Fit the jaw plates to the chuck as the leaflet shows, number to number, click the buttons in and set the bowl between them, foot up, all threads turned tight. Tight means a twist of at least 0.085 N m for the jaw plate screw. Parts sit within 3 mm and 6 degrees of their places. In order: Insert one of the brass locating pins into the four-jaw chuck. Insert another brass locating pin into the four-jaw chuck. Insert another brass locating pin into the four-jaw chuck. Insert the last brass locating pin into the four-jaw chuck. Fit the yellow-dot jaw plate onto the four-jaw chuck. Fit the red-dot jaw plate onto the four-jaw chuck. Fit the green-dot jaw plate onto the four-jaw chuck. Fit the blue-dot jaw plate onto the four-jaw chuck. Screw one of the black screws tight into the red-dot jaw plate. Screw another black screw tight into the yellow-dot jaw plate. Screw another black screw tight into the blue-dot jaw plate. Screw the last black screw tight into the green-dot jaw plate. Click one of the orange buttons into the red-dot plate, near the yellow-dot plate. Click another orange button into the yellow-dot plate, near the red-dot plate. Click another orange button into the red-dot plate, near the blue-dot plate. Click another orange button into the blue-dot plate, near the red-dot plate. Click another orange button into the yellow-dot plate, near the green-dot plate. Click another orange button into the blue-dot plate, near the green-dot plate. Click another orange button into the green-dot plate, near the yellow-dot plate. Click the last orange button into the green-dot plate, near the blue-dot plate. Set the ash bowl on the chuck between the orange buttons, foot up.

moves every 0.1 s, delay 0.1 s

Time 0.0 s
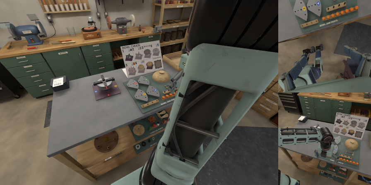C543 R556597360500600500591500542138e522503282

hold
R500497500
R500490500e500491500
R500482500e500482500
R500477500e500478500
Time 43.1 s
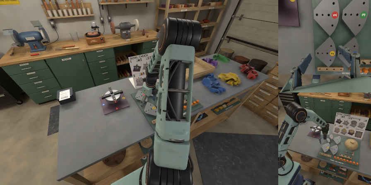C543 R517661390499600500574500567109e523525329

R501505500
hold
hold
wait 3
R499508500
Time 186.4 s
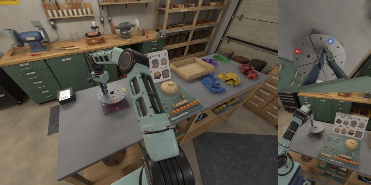C543 R433648407500600500412500547008e492553346

R500501500500558500500
R500501500500558500500
R500501500500557500500
R500501500500558500500e493497496
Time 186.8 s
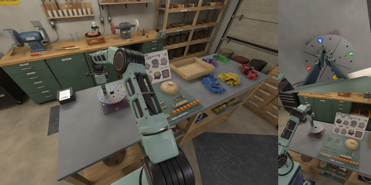C543 R433648408500600500479500598008e488550344

R500501500500559500500
R500501500500558500500
R500501500500557500500
R500501500500558500500
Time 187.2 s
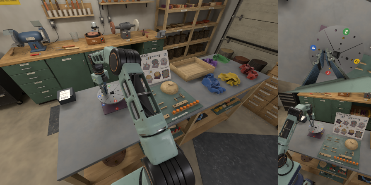C543 R433648408500600500561500579008e484549341

R500501500500558500500
R500501500500558500500
R500501500500558501500
R500501500500558501500
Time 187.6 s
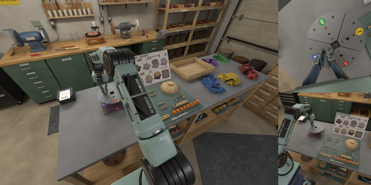C543 R433648408500600500600500504008e479548339

R500501500500558500500
R500502500499558499500
R500502500499558500500
R500502500500558500500
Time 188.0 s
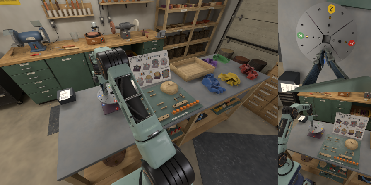C543 R434648408500600500567500426008e475548336

R499502500500558500500
R499502500500558499500
R499502500500556499500
R500502500500545500500
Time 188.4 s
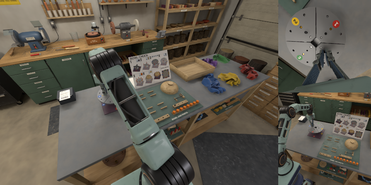C543 R433648408500600500486500401008e470548333

R500502500500533500500
R500502500500518500500
hold
hold
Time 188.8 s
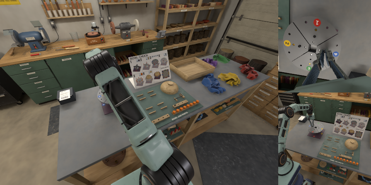C543 R434648408500600500439500420008e467548331

R499502500500500500510
hold
hold
hold
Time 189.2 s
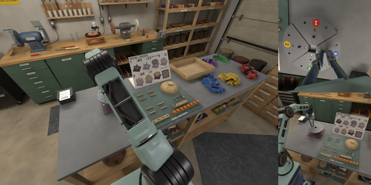C543 R433648408500600500438500421017e467549331

R501501501500497500500
R501500501500487500500
R500500501500474500500
R499499500500460500500
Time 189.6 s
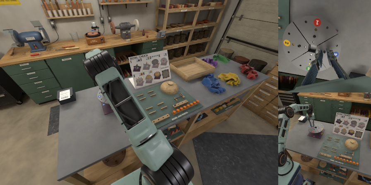C543 R434648408500600500445500417018e467549332

R500499500500448500500e513497507
R500499500500443500500
R500500500500442500500
R500500500500442500500
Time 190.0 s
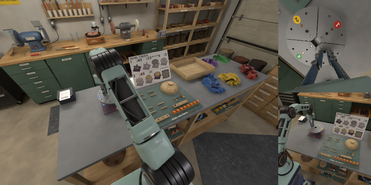C543 R433648408500600500513500401018e472548334

R500500500500441500500
R500500500500441500500
R500500499500441500500
R500500500500441500500
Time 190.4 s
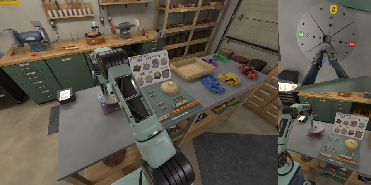C543 R433648408500600500584500446018e476548337

R500500500500442500500
R500501500500443500500
R500500500500442500500
R500500500500442500500
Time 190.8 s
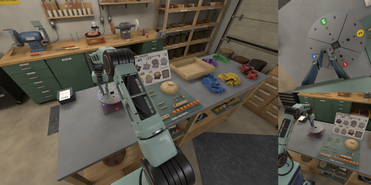C543 R433648408500600500595500530018e480548339

R500500500500441500500e513504508
R501500500500441500500
R501499500500442500500
R500500500500443500500
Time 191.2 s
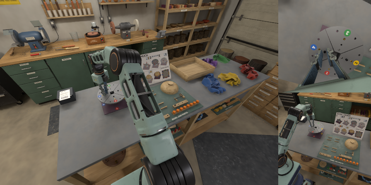C543 R433648408500600500538500593018e486549342

R499501500500442500500
R500500500500441499500
R500499500500441499500
R500500500500442500500
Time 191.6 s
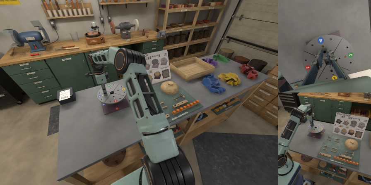C543 R433648407500600500454500589018e489551345

R500501500500445500500
R500500500500454500500
R500500500500466500500
R500501500500483500500e506503503
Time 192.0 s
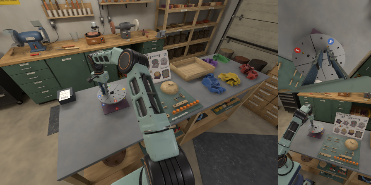C543 R433648407500600500404500529018e492553347

R500501500500494500482
hold
R500500500
hold
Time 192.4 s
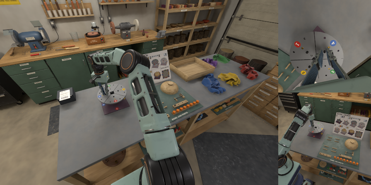C543 R433649407500600500401500513011e493554348

hold
hold
R500500500500502500500
R500500500500512500500
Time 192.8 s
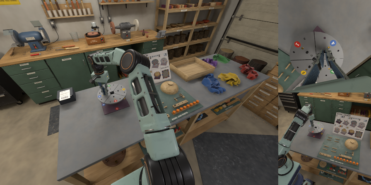C543 R433649407500600500401500513008e494554348

R500500500500525500500
R500500500500541500500
R500500500500552500500
R500501500500557500500
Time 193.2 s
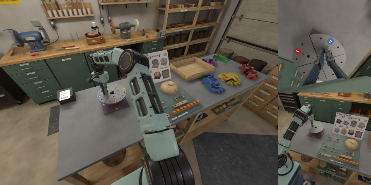C543 R433649407500600500412500547008e492553347

R500501500500557500500
R500501500500558500500
R500501500500559500500
R500501500500558500500
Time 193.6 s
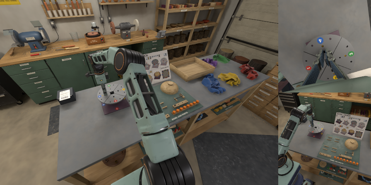C543 R433649408500600500479500598008e488551344

R500501500500558500500
R500501500500557500500
R500501500500558500500e492498495
R500501500500558500500
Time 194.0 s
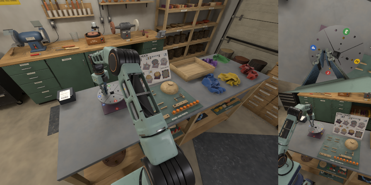C543 R433648408500600500561500579008e483549341

R500501500500558500500
R500501500500558500500
R500501500500558500500
R500501500500558500500
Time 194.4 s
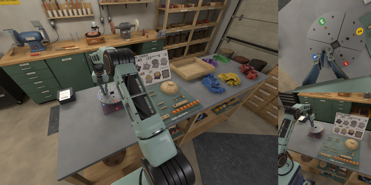C543 R433648408500600500600500504008e479548339

R500502500500559500500
R500502500500558500500
R500502500500557500500
R500502500499558500500
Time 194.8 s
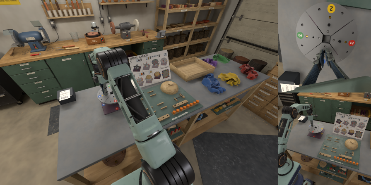C543 R433648408500600500567500426008e474547336

R500502500499558500500
R500502500500558500500
R500502500500556500500
R500502500500547499500
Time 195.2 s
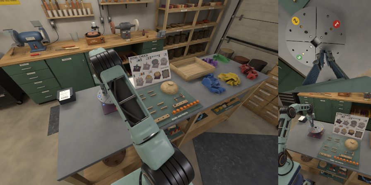C543 R433648408500600500487500401008e470548333

R500502500500534499500
R500502500500518500500
hold
hold
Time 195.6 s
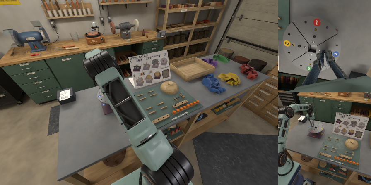C543 R434648408500600500439500421008e467549331

R500502500500499500510
hold
hold
hold
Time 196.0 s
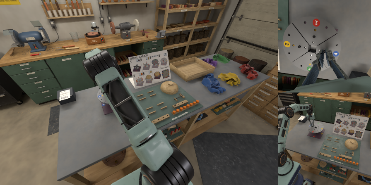C543 R433648408500600500439500421015e467549331

R500501500500498500500
R500501500500487500500
R500501500500474500500
R500500501500459500500e511499507
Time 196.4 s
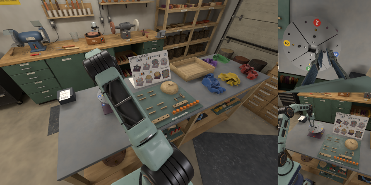C543 R434648408500600500444500417018e467548331

R499500501500447500500
R500500501500442500500
R500500500500441500500
R500500500500442500500
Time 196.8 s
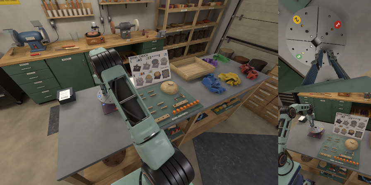C543 R434648408500600500513500401018e472548334

R500500500500442500500
R500500500500441500500
R500500500500442500500
R500500500500442500500
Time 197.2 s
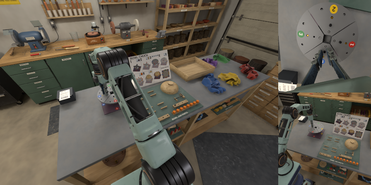C543 R433648408500600500585500447018e476547337

R500500500500441500500
R500500500500442500500
R500500500500443500500
R500500500500442500500
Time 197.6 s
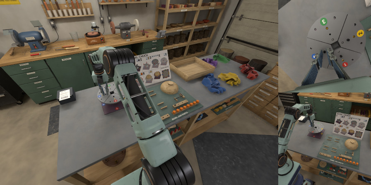C543 R433648408500600500598500520018e480548339

R500500500500442500500e513503509
R500500500500441500500
R500500500500442500500
R500500500500441500500
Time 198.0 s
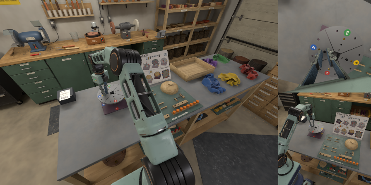C543 R433649408500600500548500587018e486549342

R500500500500441500500
R500500500501442500500
R500500500501443500500
R500500500500442499500
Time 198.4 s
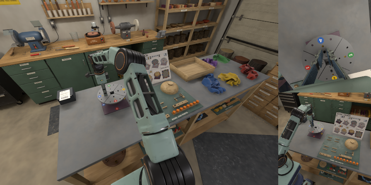C543 R433649407500600500454500589018e489551345

R500500500500444499500
R500500500500454500500
R500500500500466500500
R500501500500482500500
